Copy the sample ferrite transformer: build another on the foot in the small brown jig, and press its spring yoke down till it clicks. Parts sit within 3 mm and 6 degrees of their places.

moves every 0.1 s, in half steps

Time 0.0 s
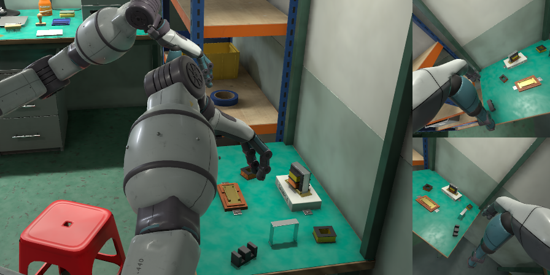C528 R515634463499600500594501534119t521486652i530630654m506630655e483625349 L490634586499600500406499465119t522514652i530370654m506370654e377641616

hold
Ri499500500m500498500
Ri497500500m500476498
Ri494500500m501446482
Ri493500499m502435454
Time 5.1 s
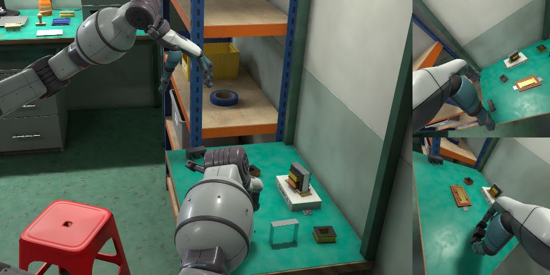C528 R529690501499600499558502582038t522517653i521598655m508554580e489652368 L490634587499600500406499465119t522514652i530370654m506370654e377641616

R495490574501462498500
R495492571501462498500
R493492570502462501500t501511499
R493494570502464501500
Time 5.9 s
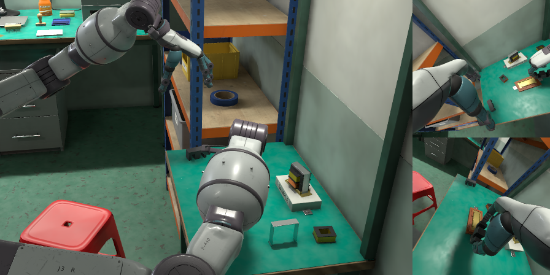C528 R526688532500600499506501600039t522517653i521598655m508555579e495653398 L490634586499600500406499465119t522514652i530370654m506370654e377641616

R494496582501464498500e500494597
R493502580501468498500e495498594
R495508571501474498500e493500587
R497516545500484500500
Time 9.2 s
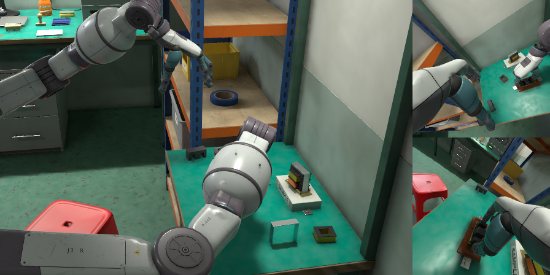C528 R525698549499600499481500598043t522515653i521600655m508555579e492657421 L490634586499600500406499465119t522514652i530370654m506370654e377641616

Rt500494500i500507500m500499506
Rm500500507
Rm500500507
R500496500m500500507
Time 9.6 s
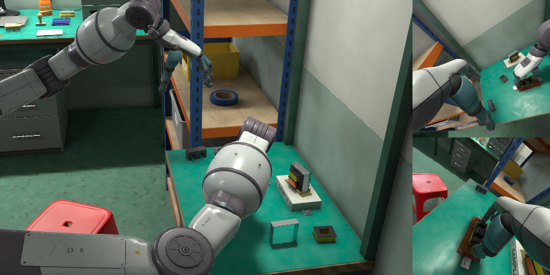C528 R525698549499600499481501598051t522509653i521606655m508555587e492657421 L490634586499600500406499465119t522514652i530370654m506370654e377641616

R500480500m500499506
R500460503500502500500
R507450515500512500500m500500502e504466508
R513452527500524500500e504462515
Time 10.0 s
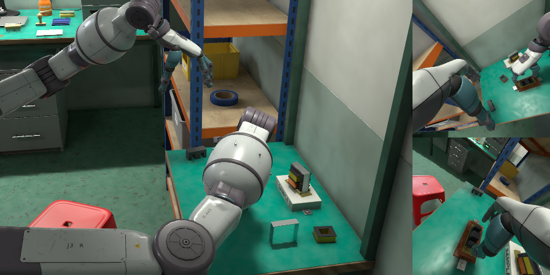C528 R526690551498600499487501599051t522509653i521607655m508554592e493653422 L490634586499600500406499465119t522514652i530370654m506370654e377641616

R518466536500532500500e502468521
R520482540500534500500e498480526
R520492540500536500500e497484525
R519496534501538498500e499482519
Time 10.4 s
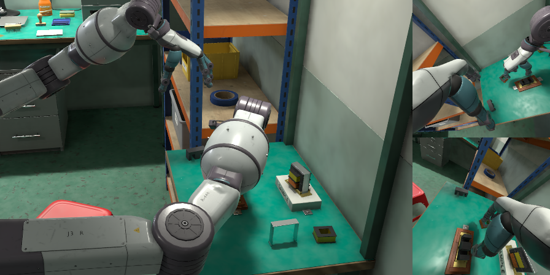C528 R530686559497600499512501599051t522509653i521607655m508554593e493648428 L490634587499600500406499465119t522514652i530370654m506370654e377641616

R517498535501536498500e497482520
R518498533501536498500
R518500533500536497500
R516502532500536497500
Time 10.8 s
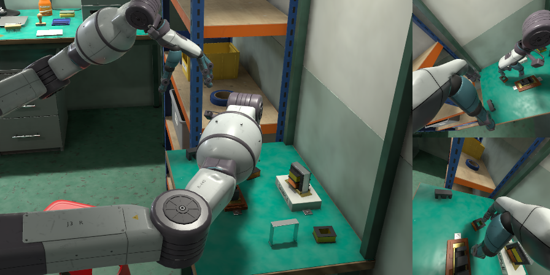C528 R534686566498600499538502593051t522509653i521607655m508554593e492644433 L490634586499600500406499465119t522514652i530370654m506370654e377641616

R516502532501536498500
R518502533501538498500
R518504533500538497500
R517506535500536497500e486480547
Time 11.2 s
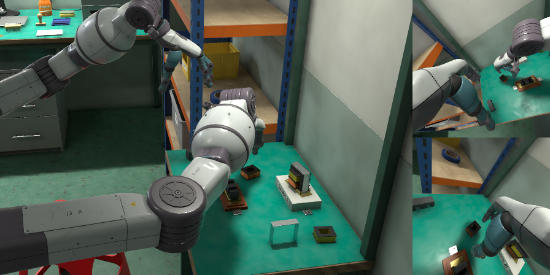C528 R538686573498600500561501579051t522509653i521607655m508554593e490642441 L490634586499600500406499465119t522514652i530370654m506370654e377641616

R518510536500536497500
R518514536500536497500
R515528531500536497500
R512540521500534497500
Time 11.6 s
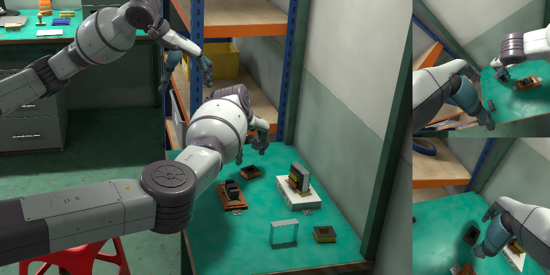C528 R541690579498600500580501560051t522509653i521607655m508554593e485640452 L490634586499600500406499465119t522514652i530370654m506370654e377641616

R506544512498524499500
R502538504498512499500
R501524498
hold
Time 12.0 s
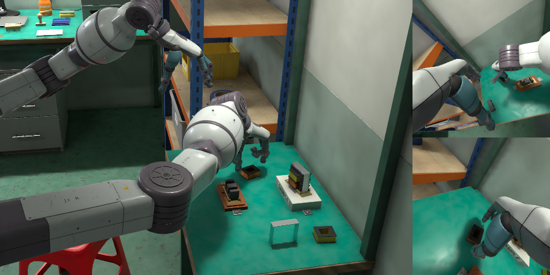C528 R542697580499600499584502554051t522509653i521607655m508554593e483643456 L490634586499600500406499465119t522514652i530370654m506370654e377641616

R500500500501500498500
hold
hold
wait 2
R500508503t500504500i500497500
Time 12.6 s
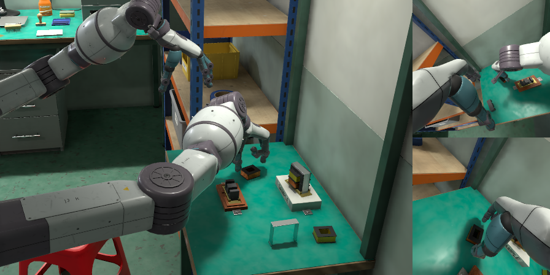C528 R542696580499600500584501554051t522509653i521607655m508554593e483643456 L490634586499600500406499465119t522514652i530370654m506370654e377641616

R499518504t500508500i500493500
R498528506t500510500i500490500
R499532504498500499500t500511500i500489500e497508508
R500526500t500510500i501490500
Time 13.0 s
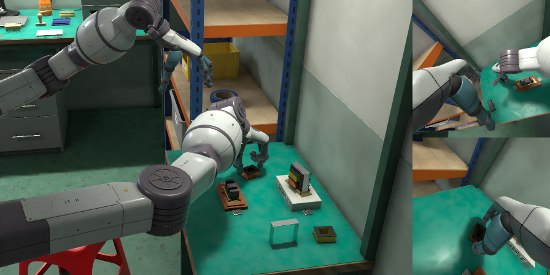C528 R541702581499600499584501554035t522519653i521596655m508554593e482645458 L490634586499600500406499465119t522514652i530370654m506370654e377641616

R501516498t500502500i500496500
R501508498t500508499i501491499m500500497
Rt501514497i502485497m500499496
R500502500t501515497i502484497m500500496
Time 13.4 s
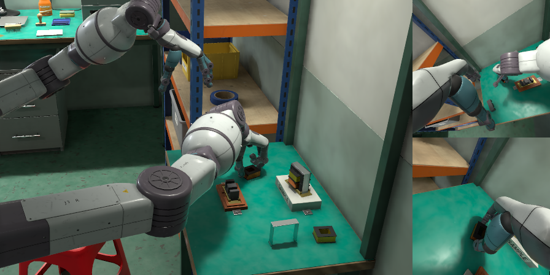C528 R541704581500600499585501553028t522524653i522592654m509554590e482646457 L490633586499600500406499465119t522514652i530370654m506370654e377641616

Rt501517497i502482497m500500496
Rm500500496
Rm500500496
R500498500m500500496
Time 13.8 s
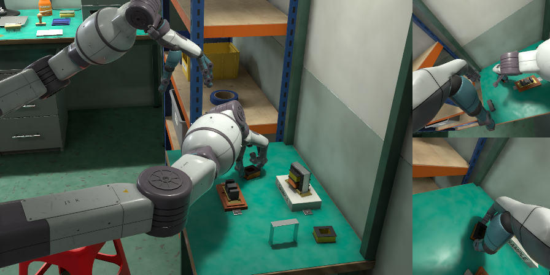C528 R542704581500600499585501553028t522524653i522591655m509554585e482646457 L490634586499600500406499465119t522514652i530370654m506370654e377641616

R500480500
R498458496500502500500m500500496
R488436479500508500500
R478430456499516502500e523462455
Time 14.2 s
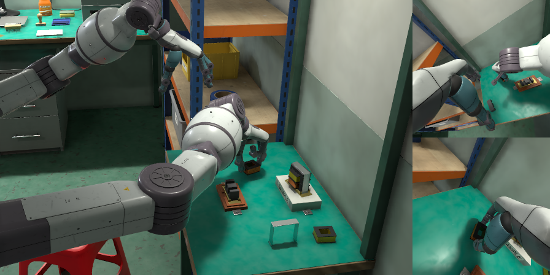C528 R541697580500600499586501551028t522524653i522591655m509554580e484643455 L490634587499600500406499465119t522514652i530370654m506370654e377641616

R466440432499524502500m500502498e530466433
R457456414500528500500e535472416
R453472406499530502500e530482415
R455480407498530503500e523488425
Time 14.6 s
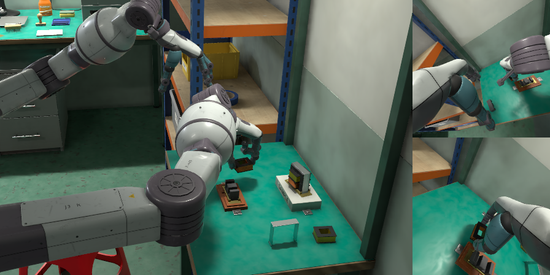C528 R532687563500600500594500534029t522524653i522591655m509556578e491637438 L490634586499600500406499465119t522514652i530370654m506370654e377641616

R456488418498526503500e517492440
R464500431496518502500e512498450
R480512460496510502500e506504472
R493522485
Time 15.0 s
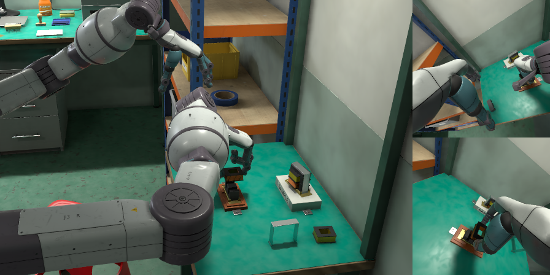C528 R525686549500600500598500521029t521524653i522591655m509556578e494637427 L490633586499600500406499465119t522514652i530370654m506370654e377641616

R498522499
R500514500499502502500
R498504499
hold
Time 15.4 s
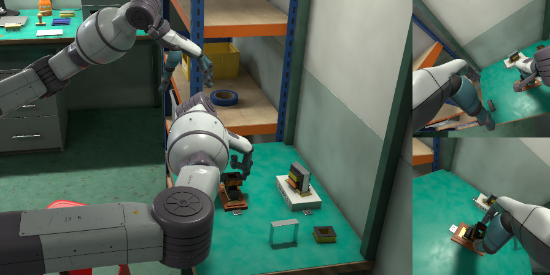C528 R525689549499600499598501519029t522524653i522591655m509556578e494639427 L490634587499600500406499465119t522514652i530370654m506370654e377641616

hold
hold
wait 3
R500502503500500497500
R499506504
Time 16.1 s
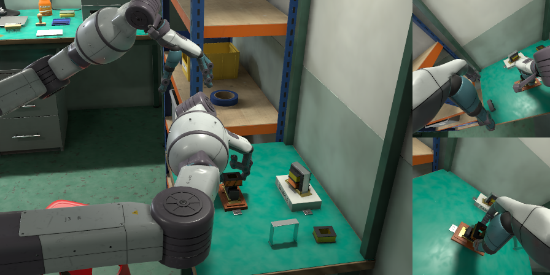C528 R525689549500600499598501519029t521524653i522591655m509556578e494639428 L490634586499600500406499465119t522514652i530370654m506370654e377641616

R500508503
R500508500
R500512500
R500516500
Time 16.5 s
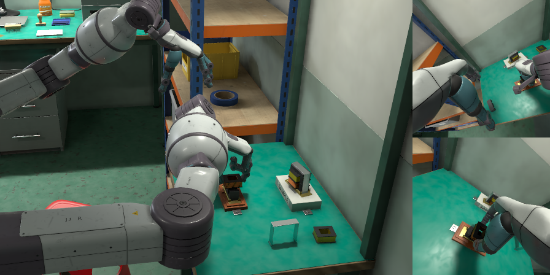C528 R525691549500600499598500519029t522524653i522591655m509556578e493640428 L490634586499600500406499465119t522514652i530370654m506370654e377641616

R500520500
R500524500
R500522500
R500518500e500502500
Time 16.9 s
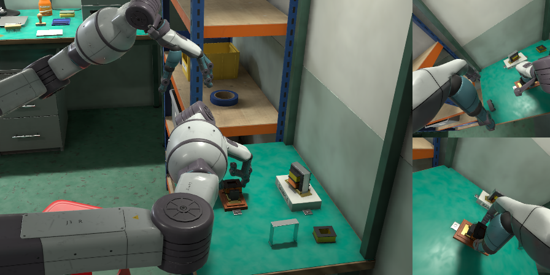C528 R525696549500600499598500519029t522524653i522591655m509556578e493643428 L490634586499600500406499465119t522514652i530370654m506370654e377641616

R500510500
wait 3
Rt501509499i501491499
R500500500t500501500i500500501
Rt500499500i500501500
hold
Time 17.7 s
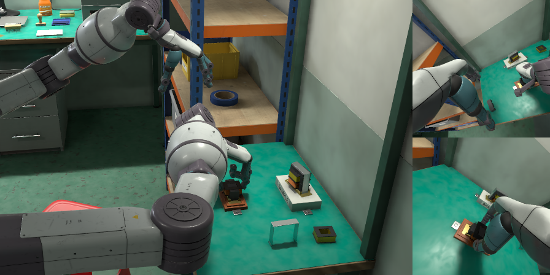C528 R525697549500600499598500519031t521523653i522593655m509556578e493642428 L490634586499600500406499465119t522514652i530370654m506370654e377641616

Rt500499500i500500499
Rt500499500i500501500
Rt500495500i500505500m500500501
Rt500492500i500508500m500499506
Rt500494500i500506500m500500507
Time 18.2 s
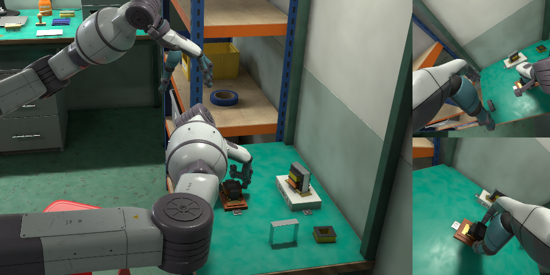C528 R525697549500600499598500519038t521518653i522598655m509556580e493642428 L490634586499600500406499465119t522514652i530370654m506370654e377641616

Rt500498500m500500507
R500494500m500500507
R498474499t500497500i500504500m500499506
R506454495t500496500m500499505
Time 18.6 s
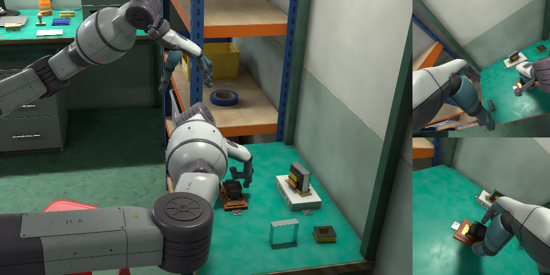C528 R525695549500600499598500519043t521515653i522601655m509555590e493642428 L490634586499600500406499465119t522514652i530370654m506370654e377641616

R531446478498502499500
R558454458e508472466
R578472441500504500500e510480450
R589488434502504501500e509492447
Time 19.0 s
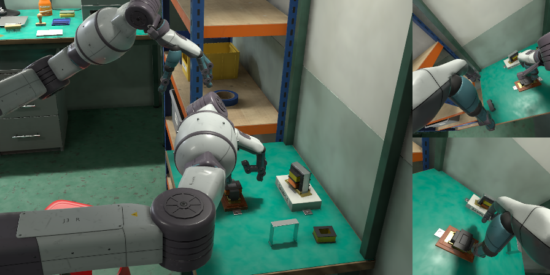C528 R536686541501600498598500518047t521512653i522604655m509554593e495636422 L490634587499600500406499465119t522514652i530370654m506370654e377641616

R593496432502504501500e507500450
R592498433502504501500e504502454
R592500433500506500500e503502460
R593500432500506500500e503500465
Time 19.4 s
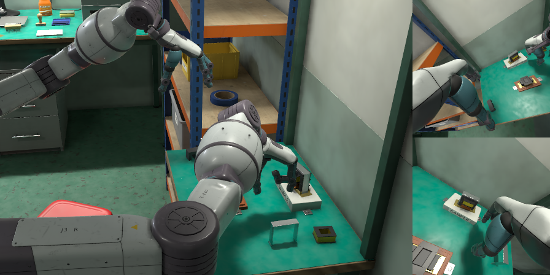C528 R555686527499600499599501514047t521512653i522604655m509554593e496637412 L490634586499600500406499465119t522514652i530370654m506370654e377641616

R593500432501506498500e502500464
R593500432501506498500e501500471
R590504435e501502478
R585512439500504500500e499508482
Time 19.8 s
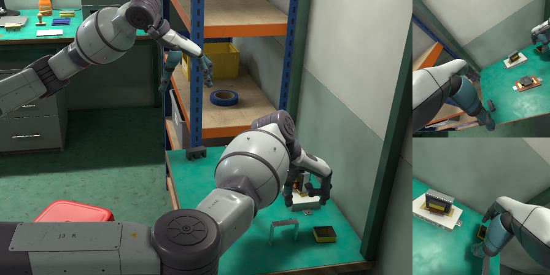C528 R575686513499600499599501511047t521512653i522604655m509554593e496637407 L490634586499600500406499465119t522514652i530370654m506370654e377641616

R567530450501504498500e501514488
R547544467501504498500
R522548484
R505540496
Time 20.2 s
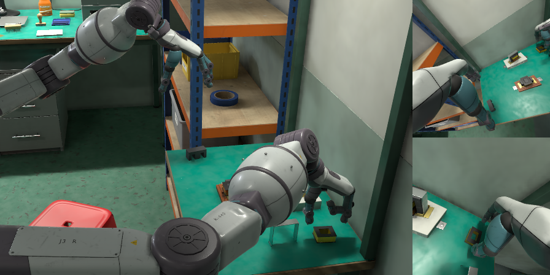C528 R585694505498600500600502508047t521512653i522604655m509554593e496640405 L490634586499600500406499465119t522514652i530370654m506370654e377641616

R499520502
R499506502
hold
hold
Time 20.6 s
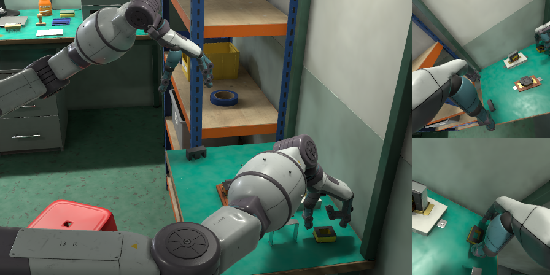C528 R585696505499600500600501508047t521512653i522604655m509554593e496642405 L490634586499600500406499465119t522514652i530370654m506370654e377641616

hold
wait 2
R500508500t500503500i500498500
R500518500t500507500i500495500
R500528500t500510500i500492500
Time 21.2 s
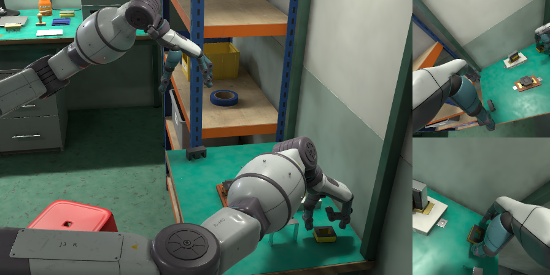C528 R585698505499600500600501508043t521515653i522602655m509554593e496643405 L490634586499600500406499465119t522514652i530370654m506370654e377641616

R500530500t500511500i500490500
R500526500t500503500i500494500
R500518500t500503500i500495500m500500499
Rt501508499i501491499m500500496
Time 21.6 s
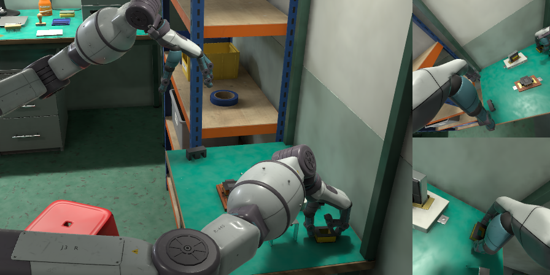C528 R585703505499600500600501508031t521522653i522593655m509554592e496646405 L490634586499600500406499465119t522514652i530370654m506370654e377641616

Rt501517497i502483497
Rt501517497m500500496
Rt501518497i502482497m500500496
Rm500500496
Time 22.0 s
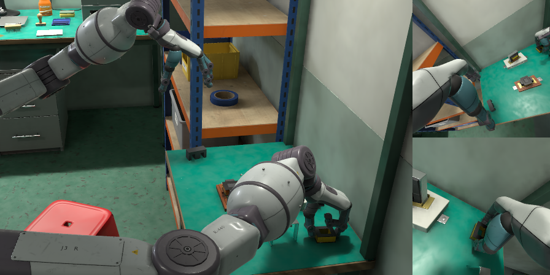C528 R585704505499600500600501508028t521525653i522591655m509555587e496646405 L490634586499600500406499465119t522514652i530370654m506370654e377641616

Rm500500496
R500498500m500500496
R500480500e503480500
R499456502m500500496e503470500
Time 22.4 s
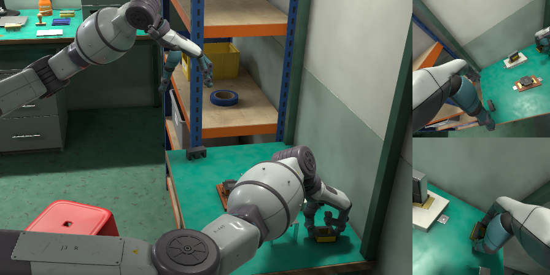C528 R585703505499600500600501508028t521525653i522591655m509555582e496645405 L490634586499600500406499465119t522514652i530370654m506370654e377641616

R496424502500498500500
R488410506t501517497i502484497m500501498
R466416522499498502500
R441434543499496502500t501516497e500468507
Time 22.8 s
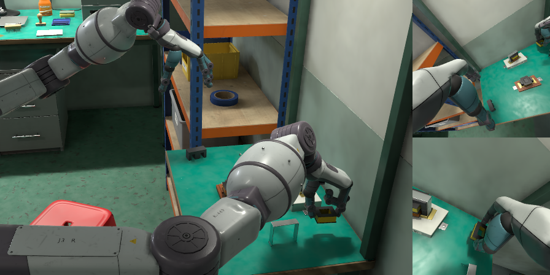C528 R582686507499600500600501510028t521525653i522591655m509555579e496637405 L490634586499600500406499465119t522514652i530370654m506370654e377641616

R423462557500496500500e500476510
R415482561500496500500e499488514
R411496563499496502500e499498524
R412500565499496502500e499498532
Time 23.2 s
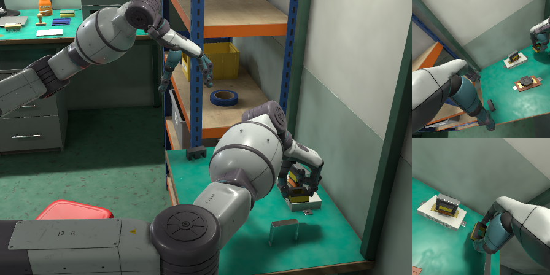C528 R565681520500600500599500513028t521524653i522591655m509556579e496634408 L490634586499600500406499465119t522514652i530370654m506370654e377641616

R411502566499494502500e498500533
R410498565e497498535
R411500563500496500500e496498539
R411500563500496500500e495500544
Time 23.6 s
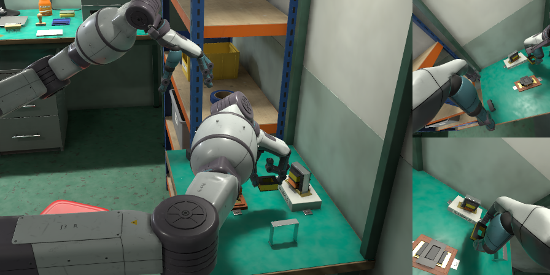C528 R546681533500600500599500516028t521524653i522591655m509556579e496634415 L490634586499600500406499465119t522514652i530370654m506370654e377641616

R414502563500496503500e494500545
R415508561500496503500e493504547
R430518551e493508540
R447528538500498500500e494514535
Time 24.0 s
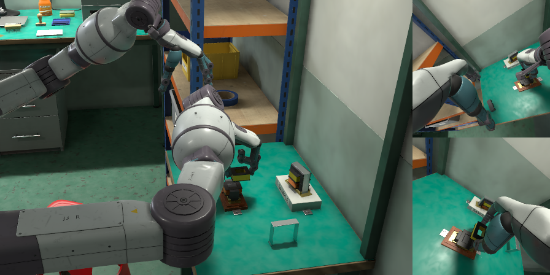C528 R529683546500600500598500518028t521524653i522591655m509556579e494635425 L490634587499600500406499465119t522514652i530370654m506370654e377641616

R470530520e496516522
R490526507e498514506
R500520500
R501512498
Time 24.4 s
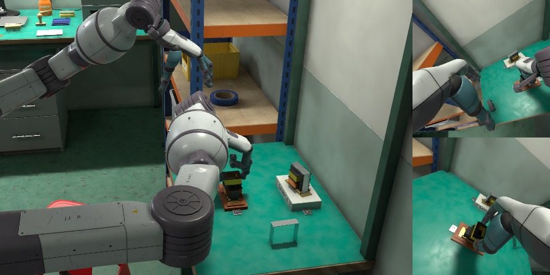C528 R525688548499600500598501519028t521524653i522591655m509556579e494638427 L490634586499600500406499465119t522514652i530370654m506370654e377641616

hold
hold
hold
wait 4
R502502501
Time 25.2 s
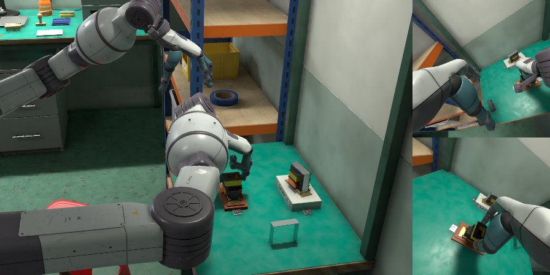C528 R525689548499600500598501519028t521524653i522591655m509556579e494638427 L490634586499600500406499465119t522514652i530370654m506370654e377641616

R503506502
R503508502
R502508501
R499508502
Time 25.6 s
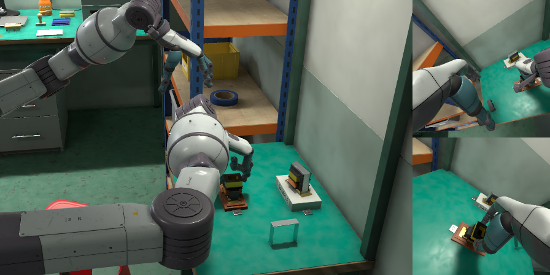C528 R526691549499600500598501519028t521524653i522591655m509556579e494639427 L490634586499600500406499465119t522514652i530370654m506370654e377641616

R497510500
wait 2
Rt501512498i501488498
R500500500t500504500i500496500
Rt500499500i500501500
hold
Rt500499500
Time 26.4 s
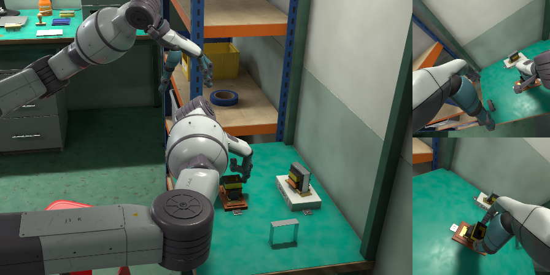C528 R525692549499600500598501519031t521522653i522593655m509556579e494640427 L490634586499600500406499465119t522514652i530370654m506370654e377641616

Ri500501500
Rt500497500i500503500
Rt500493500i499507500m500499504
Ri500507500m500499508
Ri500504500m500498509
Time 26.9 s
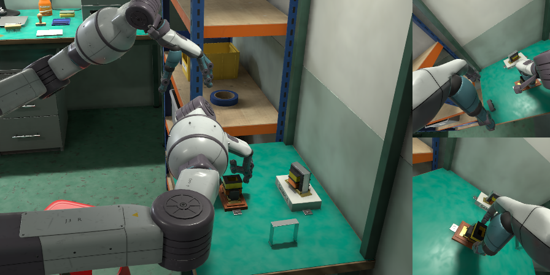C528 R525692549499600500598501519040t521516653i521600655m509554585e494640427 L490634586499600500406499465119t522514652i530370654m506370654e377641616

Rm500500507
R500488500t500498500i500501500m500500505 L494504505
R500468500t500495500i500505500m500501504 L478510516
R493452517t500492500i500508500e498472513 L459518532
